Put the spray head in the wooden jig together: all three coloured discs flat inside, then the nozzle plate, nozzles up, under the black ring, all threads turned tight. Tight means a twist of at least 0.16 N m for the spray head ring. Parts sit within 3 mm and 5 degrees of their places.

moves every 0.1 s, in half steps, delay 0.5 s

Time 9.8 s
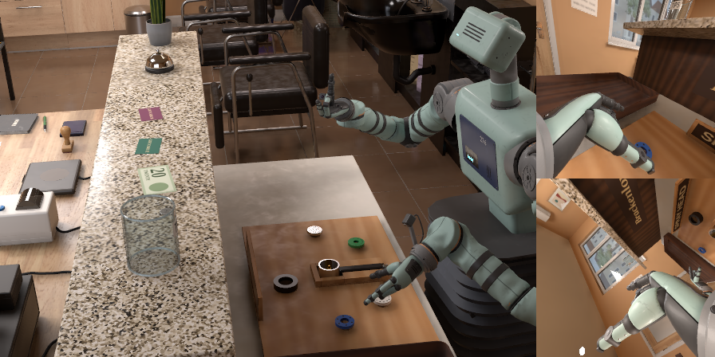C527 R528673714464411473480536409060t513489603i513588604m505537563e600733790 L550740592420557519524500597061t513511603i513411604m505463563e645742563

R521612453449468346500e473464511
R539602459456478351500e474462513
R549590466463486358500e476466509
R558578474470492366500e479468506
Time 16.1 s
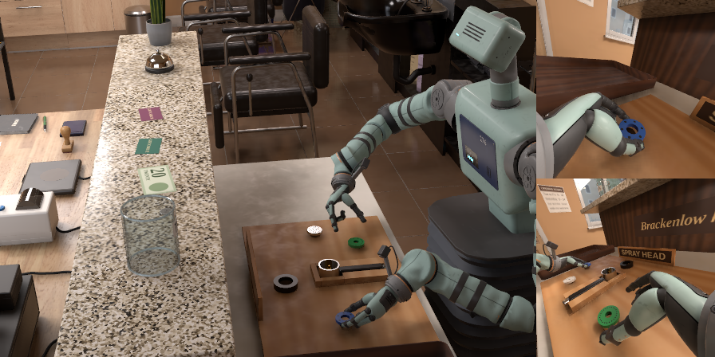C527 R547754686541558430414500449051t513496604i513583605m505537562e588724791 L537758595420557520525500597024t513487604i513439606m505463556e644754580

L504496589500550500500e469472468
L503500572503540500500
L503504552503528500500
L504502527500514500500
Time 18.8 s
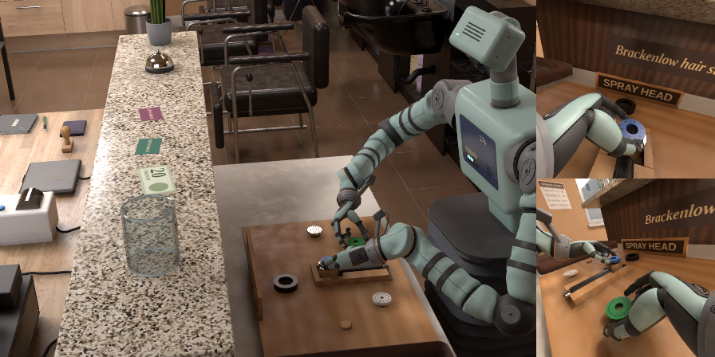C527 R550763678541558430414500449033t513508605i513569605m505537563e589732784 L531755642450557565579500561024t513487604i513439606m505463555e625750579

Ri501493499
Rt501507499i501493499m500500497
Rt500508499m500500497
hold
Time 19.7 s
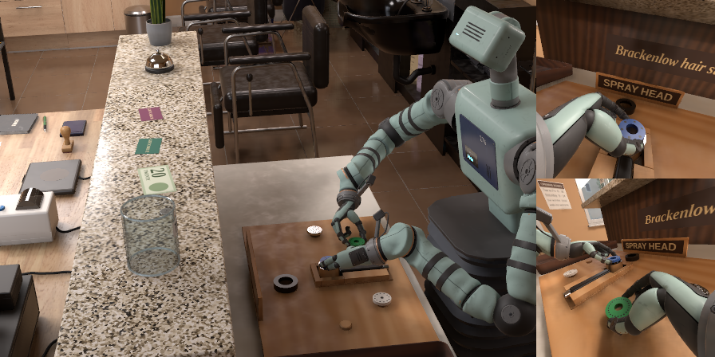C527 R550763678541558430414500449023t513513604i513561605m505537558e589732784 L531755642450557565579500561024t513487604i513439606m505463555e625750579

R470450475500496500500 L503488498t500502500i500498500
R453456461500494500500 L513476487500502500500t500503500i500498500
R439464449500492500500 L523462471500504500500t500505500i500493500m500500501
R431474445500492500500 L539458449500510500500t500510500i500488500m500500504e525460432
R431484445498494501500 L554460434500514500500t500514500i500484500m500500505e543440407
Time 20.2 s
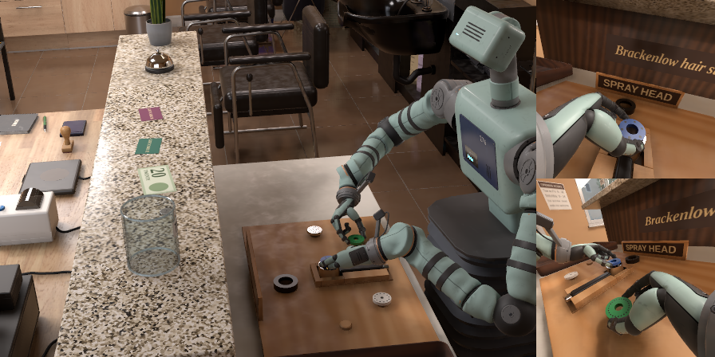C527 R549758677541558430414500449023t513513604i513561605m505537555e585730784 L531754642450557565579500561025t513488604i513438606m505463555e625750579

R436492449500494503500 L564470423500516500500t500512500i500486500m500500505e567424401
R444498455501496502500 L569482420500518500500t500507500
R457502465500498500500 L572494420500518500500t500502500m500500502
R469504477500498500500 L571506423499518498500
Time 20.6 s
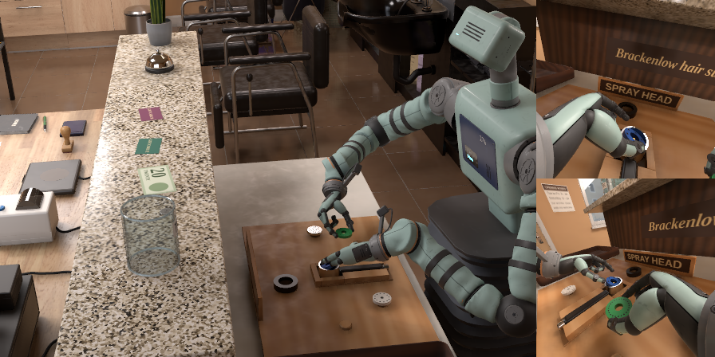C527 R537750668545558432417500445023t513513604i513561605m505537554e571728773 L535749638451557566581500559031t513492605i513433606m505463556e628745571

R484502490 L568518431499516498500m500500501
L556528442500514500500
L538536467498512501500
L518536491
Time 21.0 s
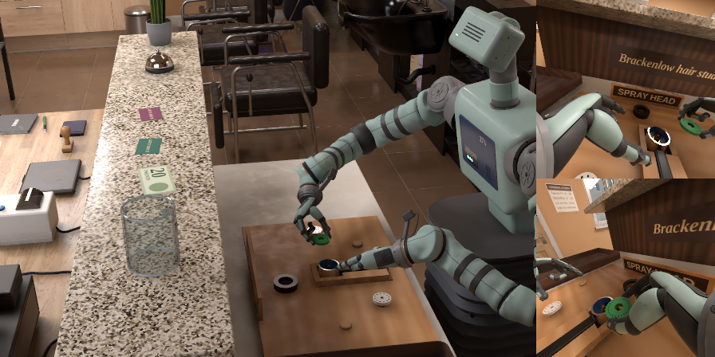C527 R523749658549558434419500441023t513513604i513561605m505537554e562728760 L549744621460557572587500549052t512505605i513417606m505463561e646726551

L506522501500502500500
hold
L501498502
hold
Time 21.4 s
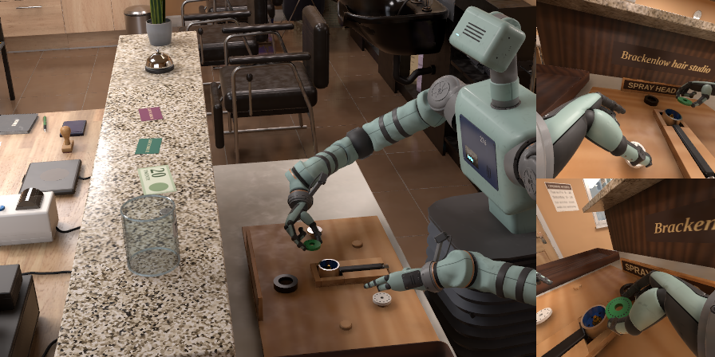C527 R520750655549558435420500440023t513513604i513561605m505537554e561728757 L562749607469558575592500538052t512504605i513417606m505463562e659710545

hold
hold
hold
R500498503
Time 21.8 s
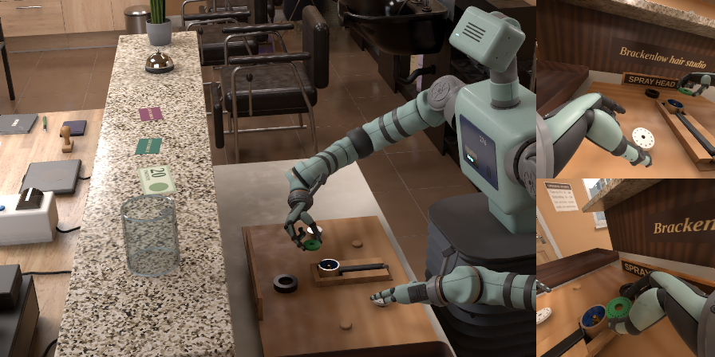C527 R520750655549558435420500440023t513513604i513561605m505537554e561728757 L563754606470558576593500537052t512504605i513417606m505463562e660711545

hold
L502496503
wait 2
R518496483 L494512515t500496500i500503500
R532498467 L488526527i500508500
R536500461t501507500m500501500 L487530528
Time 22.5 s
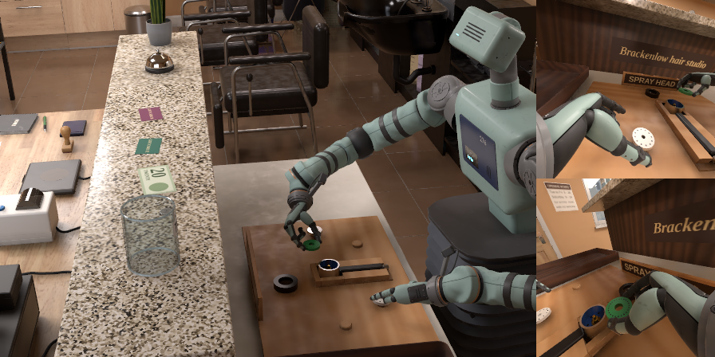C527 R520750656549558435420500440023t513513604i513561605m505537554e561728757 L563754607470558576593500537052t512504605i513417606m505463562e660711545

R537502463 L490528526t500497499i500502499
R532510469 L492520522t500497500i500501500
R521514481 L496512514t500496500i500501500
R513516490 L498506507i500504500
R505514496 Lt500499500i500500499
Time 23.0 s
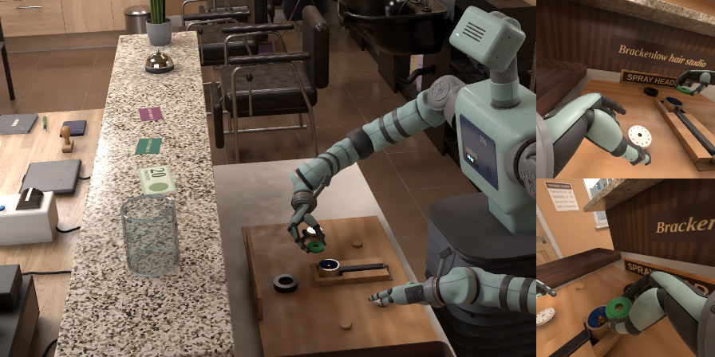C527 R524750651549558435420500440023t513513604i513561605m505537554e561729755 L562758610470558576593500537046t513501605i513423606m505463562e658719548

R503506500 Lt500498500i500501500
Lt500493500i500505500m500500498
R501498502 Lt500499500i500499500m500500501
Lt500501500m500500501
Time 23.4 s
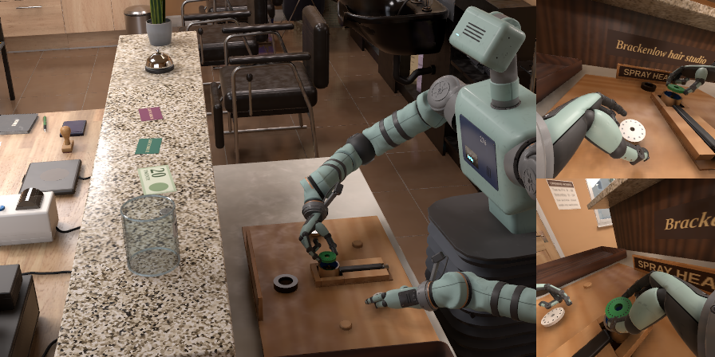C527 R530753645549558435420500440024t513513605i513561605m505538554e562732752 L560762614470558576593500537041t513497605i513425606m505463562e656724551

Lt500499500i500502500m500500501
Lt500493500i500510500
Lt500490500i500512500
L502496503t500490500i500511500
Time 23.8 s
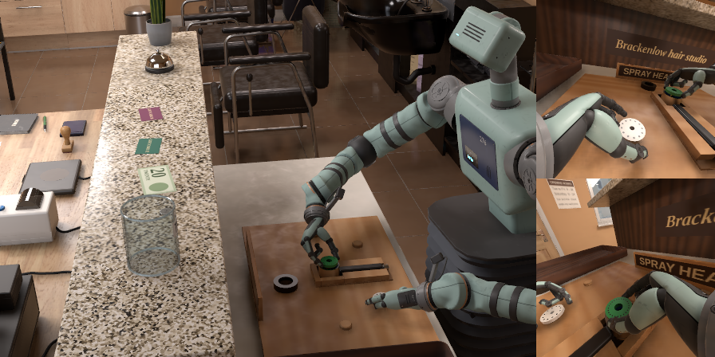C527 R530755644549558435420500440024t513513605i513561605m505538554e562733752 L560763614470558576593500537035t513494605i513428606m505463561e656724551

Lt500491500i500505500
Lt500501500i500502500
Lt501498499i501506499m500500499
Lt501497499i501508499m500500497
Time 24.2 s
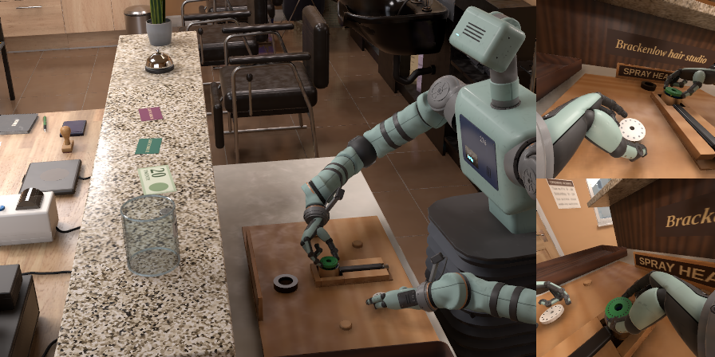C527 R530755644549558435420500440024t513513605i513561605m505538554e562733752 L560763614470558576593500537031t513491605i513432606m505463562e656724551

Lt501492499i501509499
Lm500500497
Lt500491499m500500497
Lt500492499
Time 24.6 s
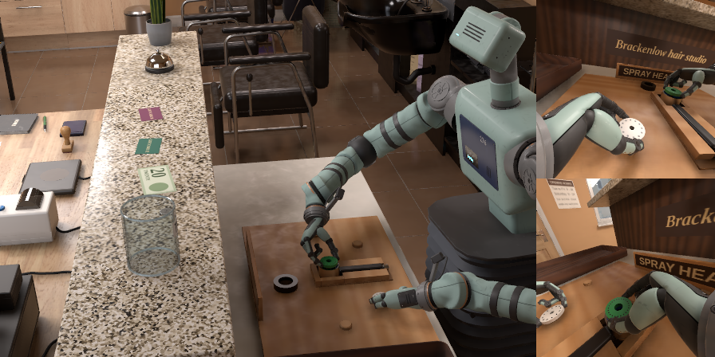C527 R530755644549558435420500440024t513513605i513561605m505538554e562733752 L560763614470558576593500537025t512487605i513437606m505463562e656725551

Lm500500497
Rt501505499i500495499 L501494502
R501494502t500502500i500498500 L498482501
Rt500499500i500501500 L495466504i500508498m500499498e482478487
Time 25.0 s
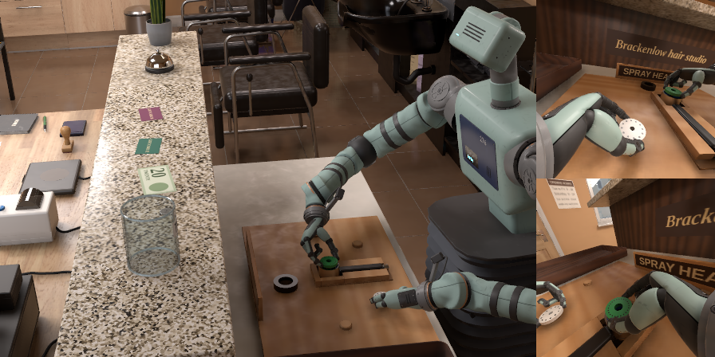C527 R530755644549558435420500440024t513513605i513561605m505538554e562733752 L560763614470558576593500537024t513487605i513439606m505463558e656725551

R501492502t500499500 L484452512e468480485
R501488504t500498500i500502500 L468446521e454494493
R498476517500504500500t500497500i500503500 L447452532e433514505
R496464534501512502500t500495500i500507500m500500501 L431462542500498500500e415528519
R497462561500528500500t500490500i500512500m500499504e525498560 L431478545e414536527
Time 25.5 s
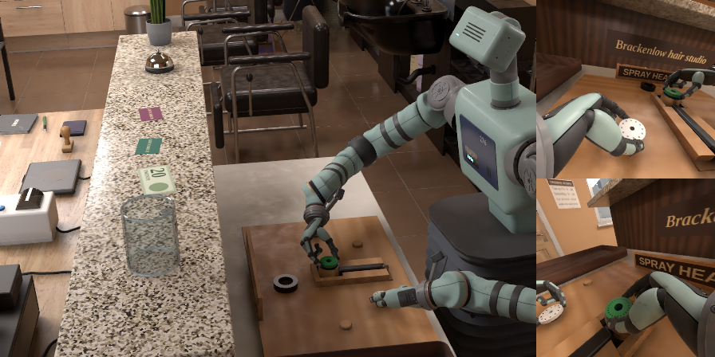C527 R530755644549558435420500440024t513513605i513562605m505538554e562732752 L559760614470558576593500537024t513487604i513439606m505463556e655722549

R502462583498544501500t500486500i500516500m500500505e551514574 L436492541e425534531
R508470596498552501500i500513500m500500505e573528575 L451500534e442528530
R511478604497554500500m500500504e590536564 L466502525498498501500e460518524
R512488605499556498500 L483502511
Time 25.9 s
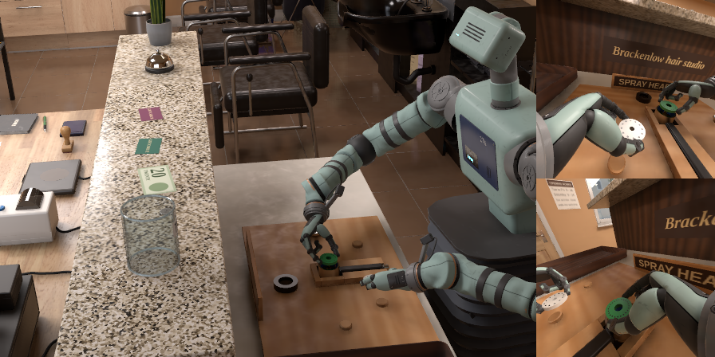C527 R529751646547558434418500442028t513510605i513564605m505538554e562730756 L550750619470558576593500537024t512487604i512439605m505462554e641724550

R513498602500558500500m500499502
R513506602500558500500
R511512601500556500500
R508524591500552500500
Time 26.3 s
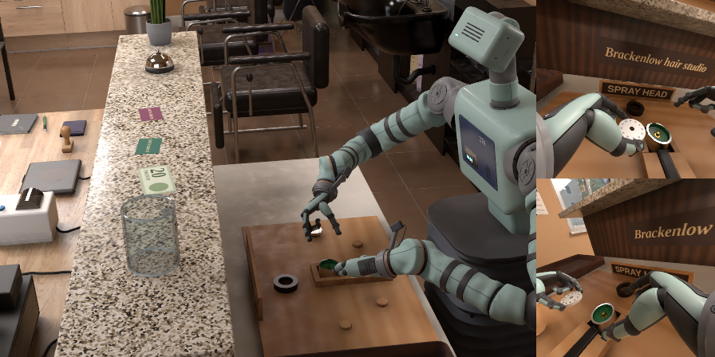C527 R528745665522558422404500473050t513497605i513581606m505537560e577736772 L537750628470558575593500537024t512487604i512439605m505462554e628730556

R507532576500548500500
R505538547500536500500
R501536520500522500500
R499524506
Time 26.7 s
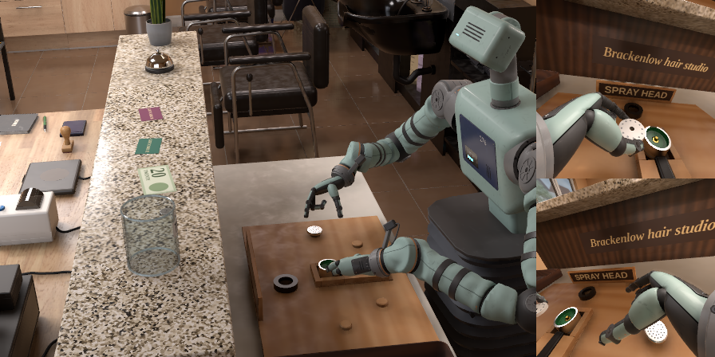C527 R530745687487557419401500515051t513496605i513582605m505536562e601744778 L535750628469558575593500538024t512487604i512439605m505462554e627731557

hold
L501496502
hold
R500500497t500502500i500498500 L501496504
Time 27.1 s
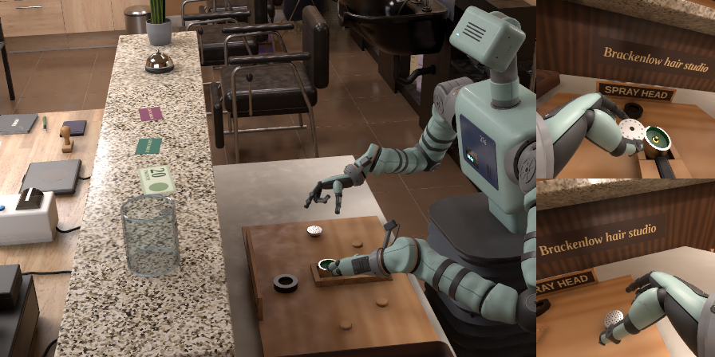C527 R530752701464557426410500544051t513496605i513582605m505536562e617751773 L535750628469558575592500538024t512487604i512439605m505462554e627731557

R493512488t500504500i500495500 L495498522
R485524478e485510481 L488498543
R483528475t499504500i500496500e484512477 L486500550
R485526478t499503500i500497500e487512477 L486504550
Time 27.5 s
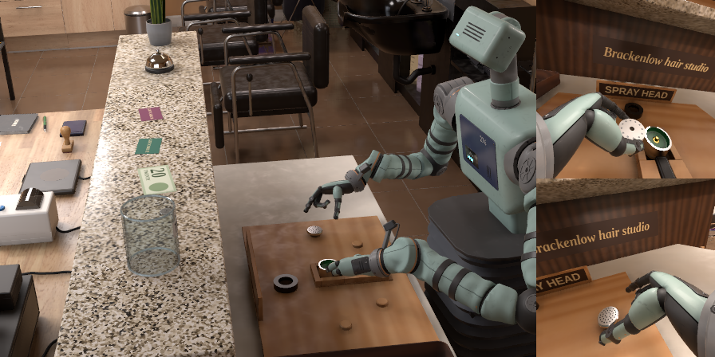C527 R530754702462557427411500546051t513496605i513582605m505536562e618751773 L535750628469558575592500538024t512487604i512439605m505462554e627731557

R492520483t500503500e492508483 L490510542
R496512488t500503500i500498500e496506488 L495514529
R498504494t500501500i500498500e497502492 L498514514
R502500499t500505500i500493500m500500498e498500497 L501512504
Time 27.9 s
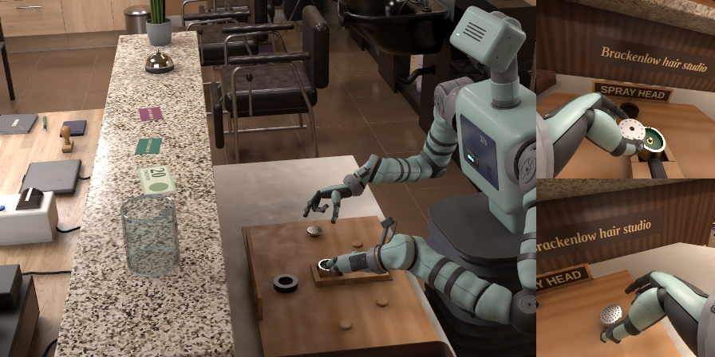C527 R527758698462557427411500546045t513499605i513578605m505536562e616753769 L533750635469558575592500538024t512487604i512439605m505462554e623735562

Rt500499500i500501500m500501500e497500500 L501506502
Rt500503500i500497500
Rt500499500i500503500m500500501
Lt499493499
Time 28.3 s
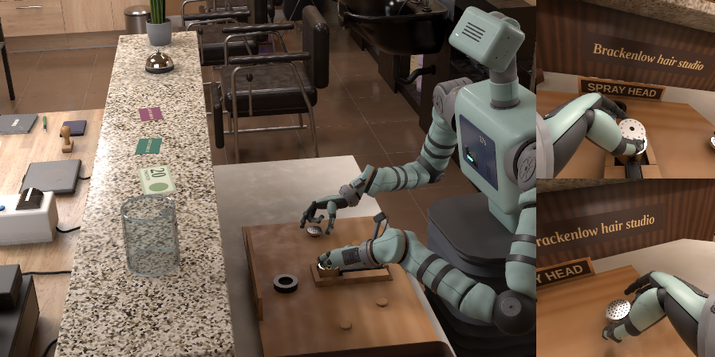C527 R525763695462557427411500546041t513502605i513575605m505536562e615755766 L531753642469558575592500538024t512487604i512439605m505462554e620740568

Rt500499500
hold
Rt500504500i500495500
Rt500509500i500489500
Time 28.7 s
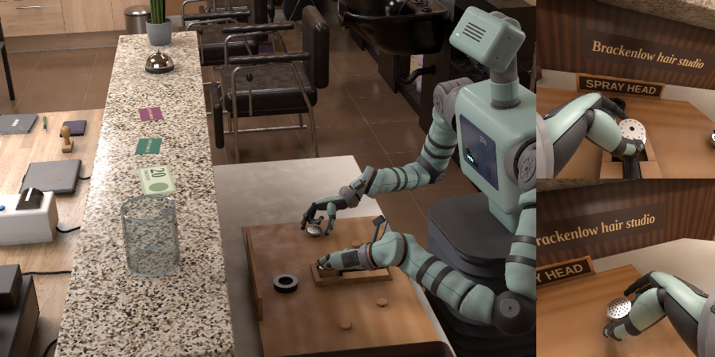C527 R525763695462557427411500546038t513504605i513572606m505537562e615755766 L531755643469558575592500538024t512487604i512439605m505462554e620740569

Rt500510500
Rt500509500i500489500
Rt500509500i500494500
Rt500499499i500497499
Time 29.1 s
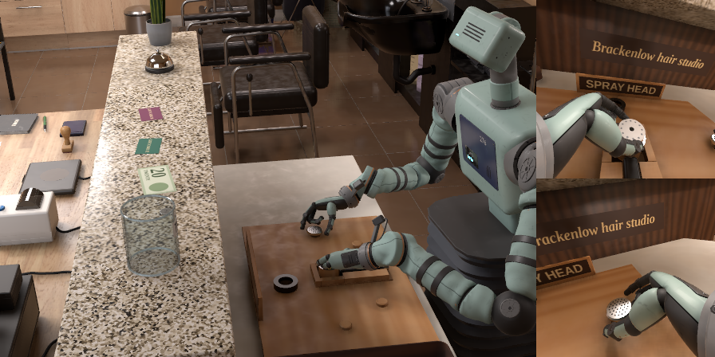C527 R525763695462557427411500546039t513504605i513574606m505537562e615755766 L531755643469558575592500538024t511487604i512439605m505462554e620740569

Rt501504499i501493498m500500498
Rm500500497
Rt501508499i501492499
Rm500500497
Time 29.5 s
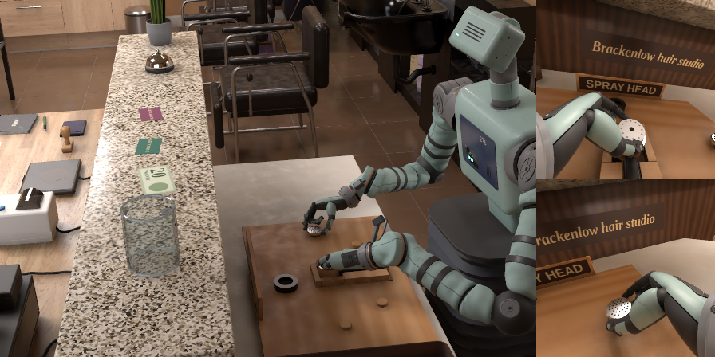C527 R525763695462557427411500546026t512512605i512564606m505536562e615755766 L531755643469558575592500538024t511487604i512439605m505462554e620740569

Rm500500497 Lt501492499
hold
hold
R500482497m500500498 Lt501496500i501504500
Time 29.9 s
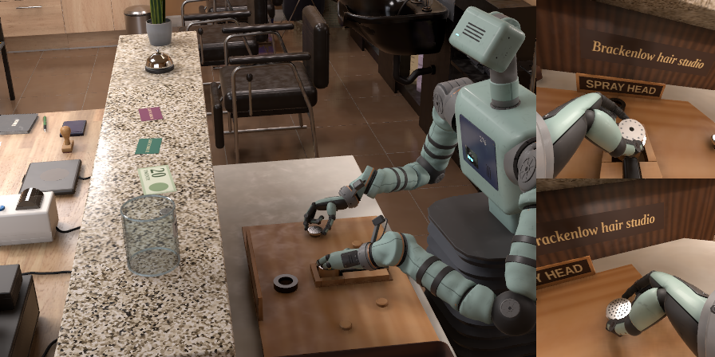C527 R525763695462557427411500546026t513511605i513562605m506537560e615755766 L531755643469558575592500538024t511487604i512439605m505462554e620740569

R501464492500498500500 L503494500t499500500i500501500
R498454476500482500500 L503492500t500501500i500499500
R495450458500464500500m500501498 L502488499t500502500i500499500
R493456439500450500500e397448541 L499474493492504499500t500502500i500498500
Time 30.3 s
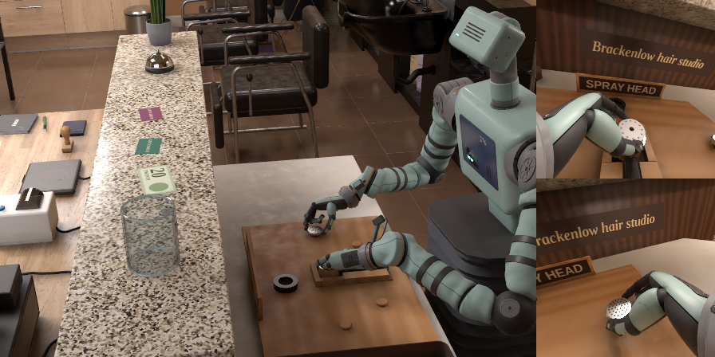C527 R525763695462557427411500546025t513511604i513562605m506537557e615755766 L531755643469558575592500538024t511487604i512439605m505462554e620740569

R491466425500442500500 L496460485482510497500t500503500i500497500
R490476421500438500500 L479456481468516495500t501508500i500490500m500501503
R491486418500438500500 L461458480455522495500t501512500i500485500m500501505
R490494421499442498500 L448470483448526493500t501516500i500482500m500501506
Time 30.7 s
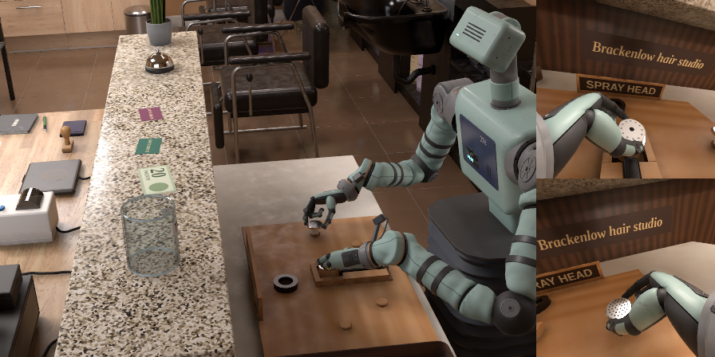C527 R525754689472557423406500534026t513511604i513562605m506537555e605752769 L531754642469558575592500538027t511489604i512438605m505462554e620740568

R491498428499446498500 L442484488448526493500i501486500m500500505
R491498443500460500500 L440496492448526493500t501506499
R493498459498476501500 L441508496448524493500t501501500m500500502
R500498477498488501500 L446518500448524493500i500499500
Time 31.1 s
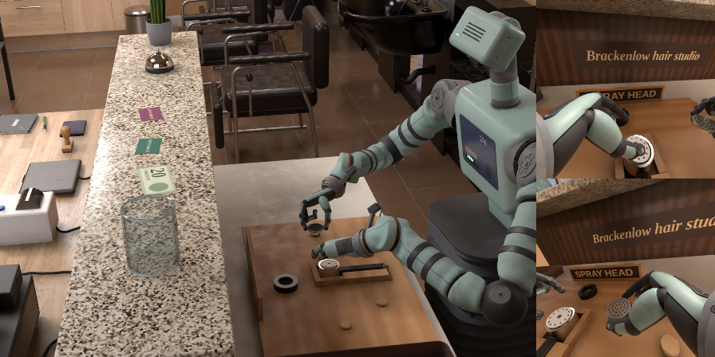C527 R524750671509558419401500490026t513511604i513562605m506538554e580738773 L526746638479575562596505527037t512496605i512429606m505463557e608725562

L453528502451524493500
L470532504462518494500
L484530502475512497500
L496516501487506500500
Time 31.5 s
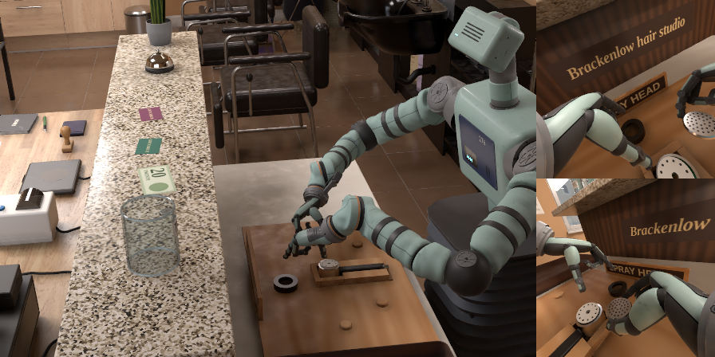C527 R522750658533557425408500460026t513511604i513562605m506538554e564726766 L513747635493595530600506505054t513507604i513417606m505463561e590711568

L502504499496502501500
hold
hold
L503496500
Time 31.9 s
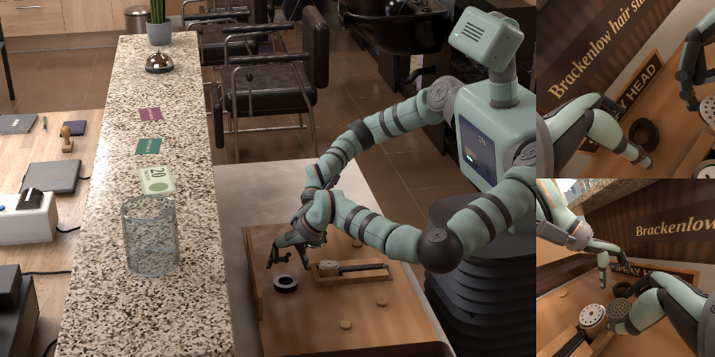C527 R522750658534557425409500459026t513511604i513562605m506538554e563726766 L505754635500600502599500489055t513507604i513415605m505463562e582707578

Rt500507499
R503498498
hold
hold
hold
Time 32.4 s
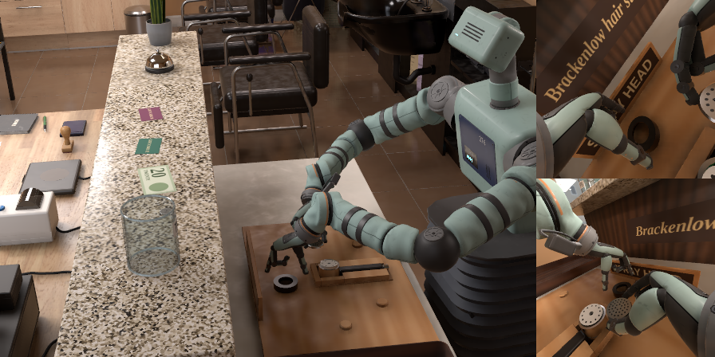C527 R522750658534557425409500459026t513511604i513562605m506538554e563726766 L505755635500600500599500488055t513507604i513415605m505463562e581708579

L527494496
L551492493
L557492495
R503496498 L554496500
L542500508
L529500510
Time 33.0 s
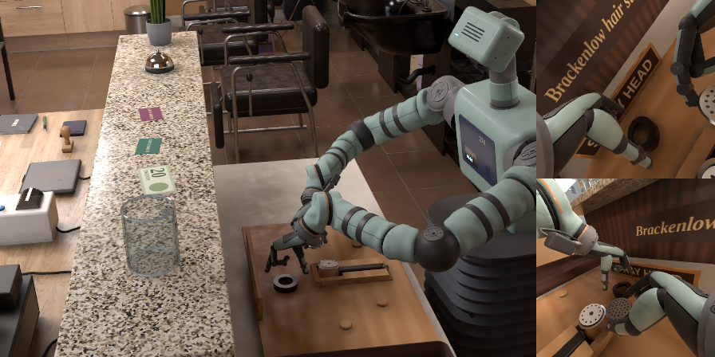C527 R522750657534557425409500459026t513511604i513562605m506538554e563726765 L506755635500600500599500488055t513507604i513415605m505463562e582708577

L514500512
L506498511
L503496510e491494507
L502496509
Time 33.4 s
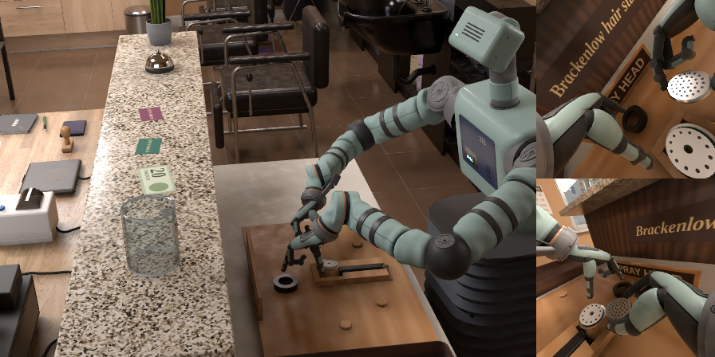C527 R522750657534557425409500459026t513511604i513562605m506538554e563726765 L517754634499600500599501488055t513507604i513415605m505463562e587709572

L501496507
L502496506
L502498503
L502498503
